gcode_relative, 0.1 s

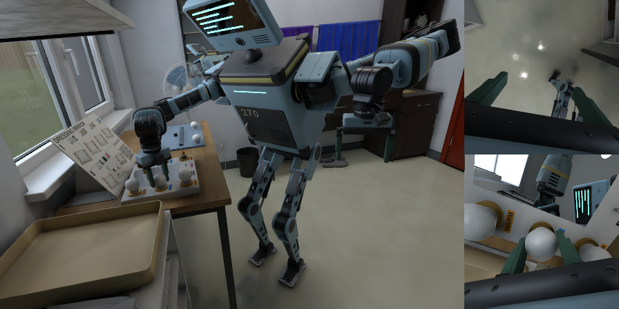R 573 -115 65, 0 0 -100, -100 -1 0, 48. L 237 460 172, -1 1 -100, 41 -91 -1, 110. Base. Camera 928 646 474, -64 -66 -39, -69 72 -9

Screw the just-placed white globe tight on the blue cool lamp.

T1 G91 G1 X-0.2 Y-0.3 Z-0.2 A0.0 B-0.1 C-0.3 S62.7
